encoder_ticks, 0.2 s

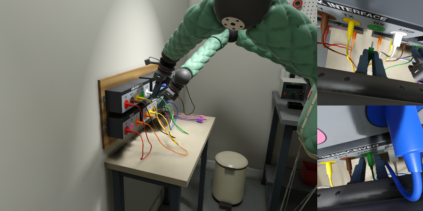R joints 115 25 -124 106 -114 57 91, 855 -37 932, 58 0 -81, 0 -100 0, 22. L joints 128 37 -126 109 -87 61 67, 813 158 1044, 38 0 -93, 0 -100 0, 11. Torso joints 583. Base. Camera 424 1116 1321, 34 -89 -30, -93 -36 1
3357,2337,632,3257,747,2693,3087,22,3501,2468,609,3285,1063,2739,2812,11,583,0,0,2048

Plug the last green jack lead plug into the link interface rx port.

3356,2337,632,3256,747,2693,3086,22,3491,2461,614,3262,1068,2739,2798,0,583,0,0,2048
